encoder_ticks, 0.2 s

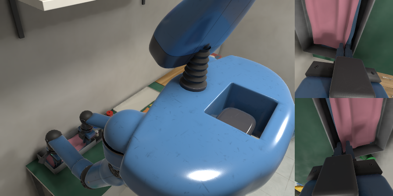R joints -19 33 56 -3 -82 -71, 629 -38 35, 14 0 -99, 99 0 14, 15. L joints -6 28 65 -1 -86 -85, 629 163 37, 13 0 -99, -99 1 -13, 8. Torso joints 676. Base. Camera -189 536 1113, 46 -66 -60, -79 -61 7
1831,2428,2684,2016,1116,1242,15,1983,2366,2791,2041,1073,1085,8,676,0,0,2048

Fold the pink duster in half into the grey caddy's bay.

1831,2428,2684,2015,1116,1242,15,1983,2366,2791,2041,1073,1085,15,676,0,0,2048
